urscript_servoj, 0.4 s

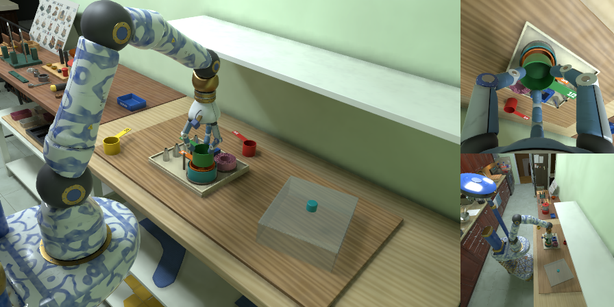R joints 9 17 13 105 -4 58 -85, 483 11 998, 0 0 -100, 0 100 0, 48, tips 0 -30 146, 29 16 146, -28 16 146. Torso joints 516. Base. Camera -216 -694 1585, 65 55 -52, 68 -73 6
servoj([0.1599, 0.2911, 0.2206, 1.8398, -0.0746, 1.0206, -1.4813])
rq_move(169)
set_thumb([0.000, -0.030, 0.146])
set_index([0.029, 0.016, 0.146])
set_middle([-0.028, 0.016, 0.146])
set_torso([0.516])
set_base([0.000, 0.000, 0.0000])

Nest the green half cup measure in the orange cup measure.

servoj([0.1490, 0.2958, 0.2193, 1.8594, -0.0902, 0.9917, -1.4623])
rq_move(195)
set_thumb([0.000, -0.022, 0.144])
set_index([0.017, 0.010, 0.142])
set_middle([-0.017, 0.010, 0.142])
